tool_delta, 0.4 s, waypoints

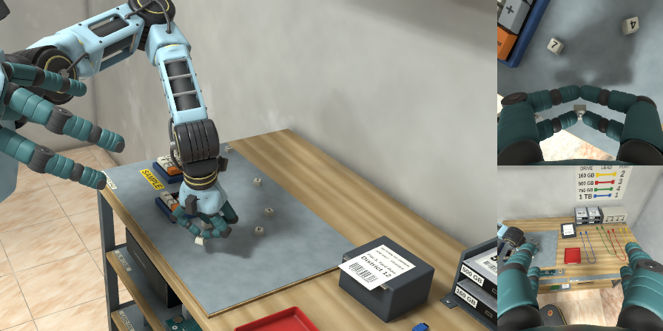R -145 241 504, 78 48 41, 46 1 -89, 112, tips 19 -66 131, 19 66 131, -19 66 131, -19 -66 131. L -48 659 940, 8 98 18, 90 0 -43, 0, tips 19 6 108, 19 -7 108, -19 -11 109, -19 11 109. Base. Camera 705, 2 48 88, 100 -5 0

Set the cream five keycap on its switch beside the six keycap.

R500500499 L512498495496501517500t500499499i500501499m500502499r500498499 B500500499
